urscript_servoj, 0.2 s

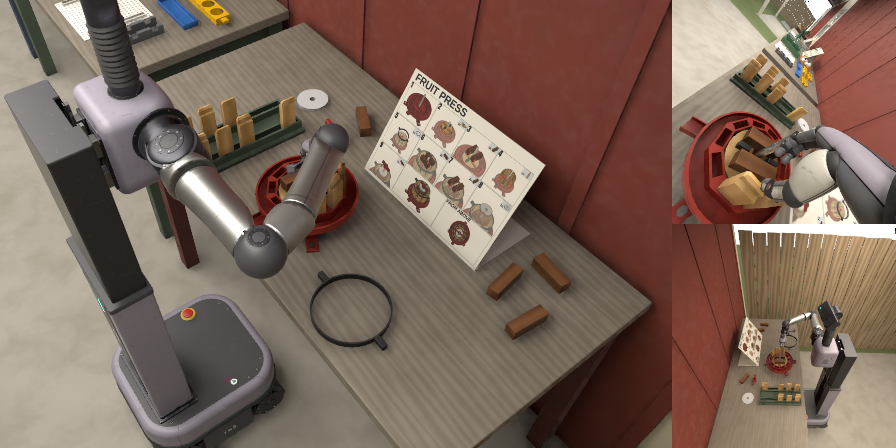R joints 105 95 76 130 -66 -62 -42, 347 -197 202, -1 1 -100, 31 95 1, 30, tips 13 18 104, 20 61 105, 5 61 105, -8 34 55. Torso joints 825. Base. Camera -222 -1059 1245, 38 52 -77, 81 -59 0
servoj([1.8266, 1.6548, 1.3245, 2.2721, -1.1495, -1.0830, -0.7402])
rq_move(160)
set_thumb([0.013, 0.018, 0.104])
set_index([0.020, 0.061, 0.105])
set_middle([0.005, 0.061, 0.105])
set_ring([-0.008, 0.034, 0.055])
set_torso([0.825])
set_base([0.000, 0.000, 0.0000])

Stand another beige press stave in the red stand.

servoj([1.8859, 1.5300, 1.3717, 2.3532, -1.1413, -1.0737, -0.5588])
set_base([0.000, 0.000, 0.0001])
